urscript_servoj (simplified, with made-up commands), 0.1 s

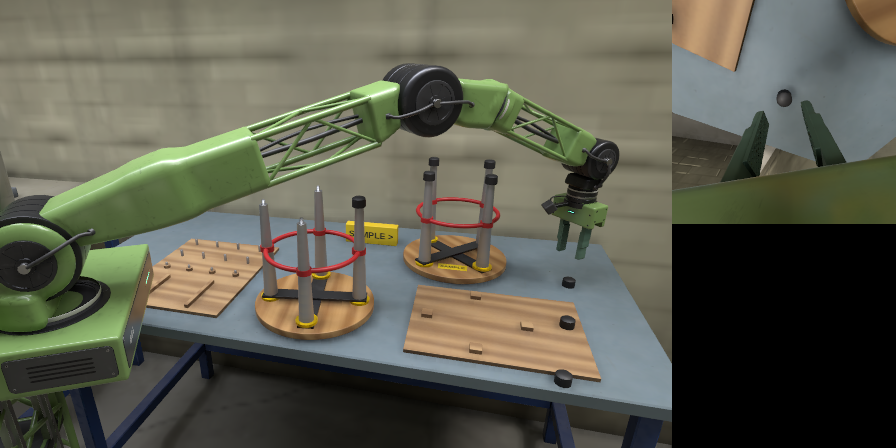R joints -5 70 44 0 66 -6, 1156 95 82, -1 0 -100, -19 98 1, 43. Torso joints 655. Base. Camera 362 -764 584, 22 90 -37, 97 -24 -2
servoj([-0.0856, 1.2269, 0.7766, 0.0042, 1.1482, -0.1071])
rq_move(149)
set_torso([0.655])
set_base([0.000, 0.000, 0.0000])

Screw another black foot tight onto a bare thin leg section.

servoj([-0.0860, 1.2819, 0.7196, -0.0014, 1.1429, -0.1567])
set_base([0.000, 0.000, 0.0001])
